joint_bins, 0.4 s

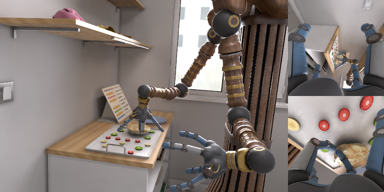R joints 29 28 -89 98 18 -107 131, 512 -10 49, 8 -23 -97, 33 -91 24, 4, tips 0 -12 163, 141 0 162, 0 12 163, -141 0 162. L joints 25 -15 64 96 88 -106 131, 239 561 143, 92 -31 -25, 39 62 67, 195, tips 0 110 179, 110 0 179, 0 -110 179, -110 0 179. Torso joints 519. Base. Camera 213 1417 512, 20 -97 -16, -98 -21 5

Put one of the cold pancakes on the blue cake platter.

130 131 125 129 129 126 130 21 128 123 128 128 128 127 128 134 128 125 128 126 128 128 128 129 128 128 129 255 128 128 128 128 128 128 128 128 128 128 128 128 127 128 128 128
